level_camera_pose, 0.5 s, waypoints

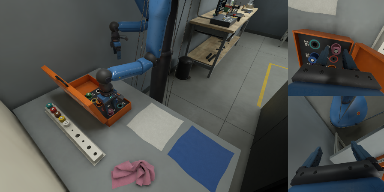R -206 569 1099, 0 100 0, 43 0 -90, 94. L -171 610 530, 0 100 0, -63 0 -77, 45. Base. Camera 701, 3 69 73, 100 -4 0
R449642525500600500543500410094 L457652383500600500437500423045 B500500500

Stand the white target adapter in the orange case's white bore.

L470645370500600500436500423045
